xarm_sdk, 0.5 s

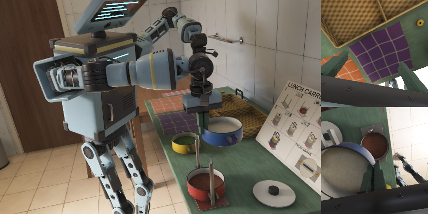R 601 -238 1102, -1 0 -100, -76 -65 0, 3. L 366 352 1091, 0 0 -100, 0 -100 0, 110. Base. Camera 881 -938 1482, -49 79 -36, 87 49 -11
right.set_servo_cartesian([600.8, -238.2, 1101.6, 179.8, 0.3, -49.8])
right.set_gripper_position(25)
left.set_servo_cartesian([366.0, 352.2, 1090.8, -179.9, -0.1, 0.1])
left.set_gripper_position(850)
base.move(0.0, 0.0, 0.0)

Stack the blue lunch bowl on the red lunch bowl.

right.set_servo_cartesian([607.4, -259.5, 1102.9, 180.3, 0.3, -50.8])
right.set_gripper_position(0)
left.set_servo_cartesian([365.5, 352.2, 1090.7, -179.9, -0.1, 0.0])
base.move(-0.1, -0.1, 0.0)
